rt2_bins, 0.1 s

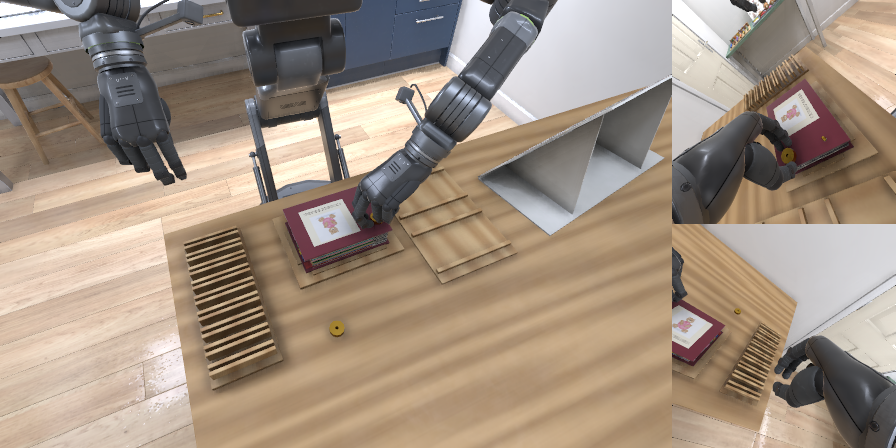R 421 -289 198, 0 0 -100, 100 1 0, 10, tips 15 34 124, 24 59 125, 7 59 125, -10 40 66, -22 39 60. L 497 17 62, 0 -1 -100, -15 99 -1, 25, tips 16 -27 123, 24 -67 125, 6 -67 125, -10 -42 57, -22 -41 52. Base. Camera 864 -179 556, -59 19 -79, 31 95 0

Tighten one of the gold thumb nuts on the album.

0 128 128 128 128 128 128 229 128 128 128 128 128 128 128 128 128 128 128 128 128 128 128 128 128 128 127 129 154 188 128 128 128 128 128 128 128 128 128 128 128 129 128 128 128 128 128 128
